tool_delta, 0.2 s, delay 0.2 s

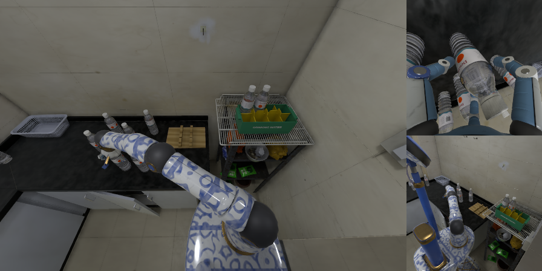R -510 690 399, -37 91 21, -79 -42 45, 80, tips 0 -48 146, 42 24 147, -42 24 147. Base. Head 0 52. Camera 849, 0 78 62, 100 0 0

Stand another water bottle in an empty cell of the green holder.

R500497505500500500491t500505500i496497500m503499500 B500500500 E499500
